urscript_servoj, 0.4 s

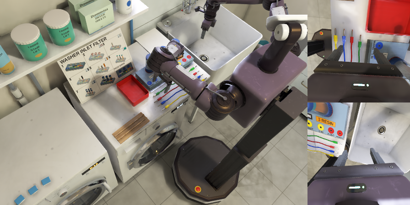R joints 107 41 -122 78 -72 17 103, 563 -307 198, -1 0 -100, 38 -92 0, 70. L joints 98 12 -128 86 -69 6 -107, 484 135 94, -1 26 -97, 100 0 -1, 96. Torso joints 851. Base. Camera -102 756 1320, 36 -36 -86, -65 -76 5
servoj([1.8653, 0.7221, -2.1326, 1.3609, -1.2576, 0.2906, 1.8016]) # right
rq_move(92) # right
servoj([1.7055, 0.2097, -2.2264, 1.5067, -1.2060, 0.0962, -1.8700]) # left
rq_move(33) # left
set_torso([0.851])
set_base([0.000, 0.000, 0.0000])

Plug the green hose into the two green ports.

servoj([1.9280, 0.7000, -2.2354, 1.3884, -1.1929, 0.3400, 0.9673]) # right
servoj([1.6331, 0.1863, -2.2569, 1.4328, -1.1516, 0.0626, -1.8916]) # left
rq_move(193) # left
set_torso([0.850])
set_base([0.000, 0.000, -0.0003])
